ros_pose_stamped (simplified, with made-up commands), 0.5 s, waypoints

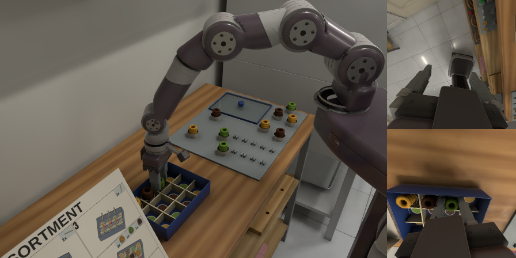R 481 -394 44, 1 0 -100, -69 -73 0, 36. L 426 231 267, 0 0 -100, 0 -100 0, 94. Base. Camera 682 311 727, -34 -76 -56, -91 40 0
right_pose: {position: {x: 0.4809, y: -0.3935, z: 0.0442}, orientation: {x: 0.930, y: -0.369, z: 0.004, w: 0.001}}
right_gripper: {position: 0.0358}
left_pose: {position: {x: 0.4258, y: 0.2309, z: 0.2671}, orientation: {x: -1.000, y: 0.000, z: 0.001, w: 0.001}}
left_gripper: {position: 0.0940}
base: {forward: 0.0000, left: 0.0000, turn_left: 0.000}

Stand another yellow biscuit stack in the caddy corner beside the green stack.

right_pose: {position: {x: 0.4810, y: -0.3945, z: 0.0601}, orientation: {x: 0.930, y: -0.369, z: 0.004, w: 0.000}}
right_gripper: {position: 0.0353}
left_pose: {position: {x: 0.4256, y: 0.2310, z: 0.2671}, orientation: {x: -1.000, y: 0.000, z: 0.001, w: 0.001}}
base: {forward: 0.0001, left: 0.0001, turn_left: 0.000}
